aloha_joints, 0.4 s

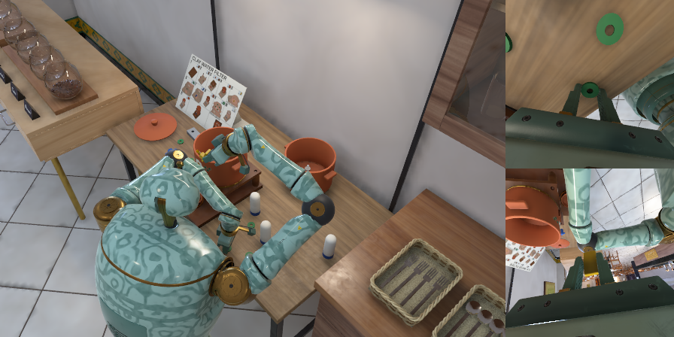R joints 141 27 -79 103 -69 72 153, 427 55 450, 0 72 -70, -100 1 0, 25. L joints 107 3 -111 108 -121 92 -1, 392 -9 13, -3 12 -99, -98 -20 0, 31. Torso joints 159. Base. Camera -351 -602 1429, 59 37 -72, 52 -85 -1
[1.871, 0.059, -1.934, 1.881, -2.116, 1.601, -0.015, 0.28, 2.459, 0.480, -1.385, 1.792, -1.208, 1.255, 2.674, 0.22, 0.159, 0.000, 0.000, 0.000]

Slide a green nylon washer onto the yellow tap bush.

[1.930, 0.101, -1.894, 1.946, -2.081, 1.630, -0.021, 0.21, 2.459, 0.479, -1.385, 1.792, -1.208, 1.255, 2.675, 0.13, 0.159, 0.000, 0.000, 0.000]
